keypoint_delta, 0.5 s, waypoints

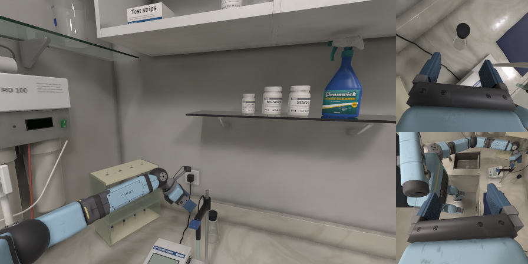R 281 -111 117, -83 53 17, 18 -2 98, 94. L -42 434 734, 65 72 25, 36 0 -93, 80. Camera 650, 0 18 98, 100 0 0

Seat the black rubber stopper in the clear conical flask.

done
